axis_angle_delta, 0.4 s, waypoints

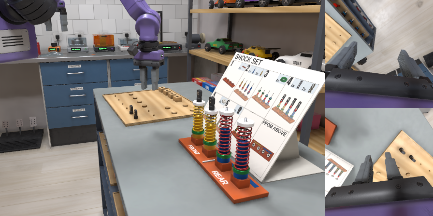R 355 -432 978, 0 -1 -100, -14 99 -1, 30. L 490 166 1153, 0 0 -100, 0 100 0, 94. Base. Camera -474 -966 1220, 82 48 -31, 50 -86 0

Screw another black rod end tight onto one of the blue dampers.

right position: 2.8 6.5 -2.2; rotation: 0.01 0.00 1.00 33.3
left position: 0.0 0.0 0.0
base: -0.1 0.0 0.0
